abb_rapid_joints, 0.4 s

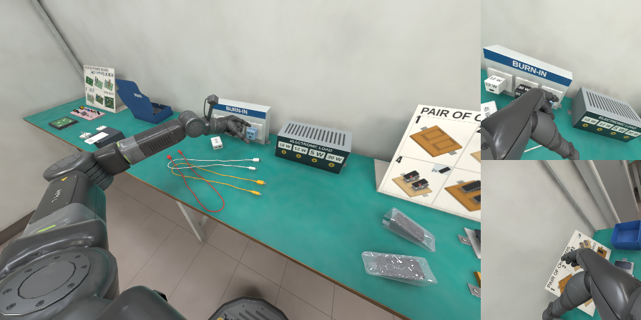R joints 101 62 -52 121 -133 90 -35, 538 -289 432, 86 45 -24, 41 -89 -18, 96, tips 15 -12 123, 21 106 124, 4 106 125, -13 107 122, -28 104 102. L joints 68 69 -60 98 80 -32 70, 608 287 154, 30 -77 -55, -92 -38 2, 72, tips 15 12 123, 15 -106 124, 6 -44 74, -10 -40 66, -21 -39 60. Torso joints 214. Base. Head 28 37. Camera 129 42 506, 63 38 -68, 47 -88 -6
T_ROB_R: MoveAbsJ [100.7,62.1,-52.3,121.3,-133.0,90.3,-34.6], vmax, fine, tool0;
T_ROB_R: g_MoveTo 96.0;
T_ROB_R: Set_thumb [14.9,-12.0,123.1];
T_ROB_R: Set_index [21.1,105.7,124.2];
T_ROB_R: Set_middle [3.9,106.3,125.3];
T_ROB_R: Set_ring [-12.6,106.7,121.6];
T_ROB_R: Set_little [-28.2,104.4,102.2];
T_ROB_L: MoveAbsJ [68.3,68.7,-60.0,98.1,79.8,-31.6,69.9], vmax, fine, tool0;
T_ROB_L: g_MoveTo 71.9;
T_ROB_L: Set_thumb [15.1,12.3,123.0];
T_ROB_L: Set_index [15.5,-105.5,123.8];
T_ROB_L: Set_middle [6.1,-43.7,74.4];
T_ROB_L: Set_ring [-9.9,-39.9,65.9];
T_ROB_L: Set_little [-21.2,-39.3,59.7];
Set_torso [214.3];
Set_base [0.0,0.0,0.0];
Set_head [28.3,36.7];

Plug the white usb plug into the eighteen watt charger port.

T_ROB_R: MoveAbsJ [100.6,62.1,-52.4,121.3,-133.1,90.2,-34.6], vmax, fine, tool0;
T_ROB_L: MoveAbsJ [69.8,71.9,-71.7,96.0,81.3,-22.1,65.7], vmax, fine, tool0;
T_ROB_L: g_MoveTo 72.1;
T_ROB_L: Set_thumb [15.0,11.9,123.1];
T_ROB_L: Set_index [15.4,-105.7,124.0];
T_ROB_L: Set_middle [5.9,-43.4,74.8];
T_ROB_L: Set_ring [-10.0,-40.0,65.8];
T_ROB_L: Set_little [-21.0,-39.3,59.7];
